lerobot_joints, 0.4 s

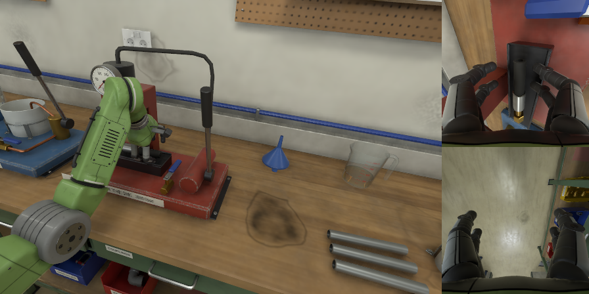R joints -29 76 0 39 113 156 53, 626 114 958, 0 0 -100, 0 100 0, 126, tips 18 -74 147, 18 74 147, -18 74 147, -18 -74 147. L joints 84 11 69 59 118 142 128, 111 753 983, -6 49 -87, 1 -87 -49, 60, tips 19 37 146, 18 -40 146, -18 -40 147, -18 36 145. Torso joints 570. Camera 458 203 1379, -18 84 -51, 96 26 8
{"right_j1.pos": -29.5, "right_j2.pos": 76.0, "right_j3.pos": 0.3, "right_j4.pos": 39.4, "right_j5.pos": 113.4, "right_j6.pos": 155.7, "right_j7.pos": 52.9, "right_grip.pos": 100, "right_thumb_x.pos": 18.4, "right_thumb_y.pos": -73.8, "right_thumb_z.pos": 146.7, "right_index_x.pos": 18.4, "right_index_y.pos": 73.6, "right_index_z.pos": 146.7, "right_middle_x.pos": -18.4, "right_middle_y.pos": 73.6, "right_middle_z.pos": 146.7, "right_ring_x.pos": -18.4, "right_ring_y.pos": -73.6, "right_ring_z.pos": 146.7, "left_j1.pos": 84.2, "left_j2.pos": 10.7, "left_j3.pos": 69.2, "left_j4.pos": 59.2, "left_j5.pos": 118.5, "left_j6.pos": 141.5, "left_j7.pos": 128.2, "left_grip.pos": 48, "left_thumb_x.pos": 18.6, "left_thumb_y.pos": 36.6, "left_thumb_z.pos": 146.1, "left_index_x.pos": 18.4, "left_index_y.pos": -39.9, "left_index_z.pos": 146.4, "left_middle_x.pos": -18.4, "left_middle_y.pos": -39.9, "left_middle_z.pos": 146.6, "left_ring_x.pos": -18.4, "left_ring_y.pos": 36.2, "left_ring_z.pos": 145.4, "t1.pos": 570.4}

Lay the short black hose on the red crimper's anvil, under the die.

{"right_j1.pos": -29.3, "right_j2.pos": 76.4, "right_j3.pos": -1.3, "right_j4.pos": 41.0, "right_j5.pos": 112.6, "right_j6.pos": 156.8, "right_j7.pos": 51.8, "right_grip.pos": 100, "right_thumb_x.pos": 18.4, "right_thumb_y.pos": -73.8, "right_thumb_z.pos": 146.7, "right_index_x.pos": 18.4, "right_index_y.pos": 73.6, "right_index_z.pos": 146.7, "right_middle_x.pos": -18.4, "right_middle_y.pos": 73.6, "right_middle_z.pos": 146.7, "right_ring_x.pos": -18.4, "right_ring_y.pos": -73.6, "right_ring_z.pos": 146.7, "left_j1.pos": 83.7, "left_j2.pos": 7.8, "left_j3.pos": 73.6, "left_j4.pos": 57.8, "left_j5.pos": 117.3, "left_j6.pos": 143.1, "left_j7.pos": 127.4, "left_grip.pos": 69, "left_thumb_x.pos": 17.5, "left_thumb_y.pos": 63.1, "left_thumb_z.pos": 145.2, "left_index_x.pos": 18.4, "left_index_y.pos": -39.9, "left_index_z.pos": 146.4, "left_middle_x.pos": -18.4, "left_middle_y.pos": -39.8, "left_middle_z.pos": 147.0, "left_ring_x.pos": -18.4, "left_ring_y.pos": 69.2, "left_ring_z.pos": 144.1, "t1.pos": 571.0}
